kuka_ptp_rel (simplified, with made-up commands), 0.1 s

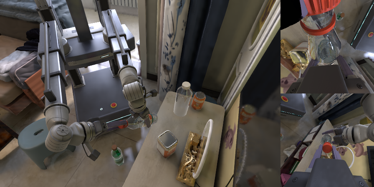R joints -1 141 133 53 -104 -163, 662 29 249, -26 77 -58, 26 64 73, 31. L joints -6 103 87 -9 -94 -65, 624 143 153, -6 17 -98, -95 -32 0, 54. Torso joints 333. Camera 1020 2 809, -64 21 -74, 36 93 -4

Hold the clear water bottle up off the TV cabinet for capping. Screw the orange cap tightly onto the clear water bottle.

R: GRIP(25.3)
L: GRIP(48.4)
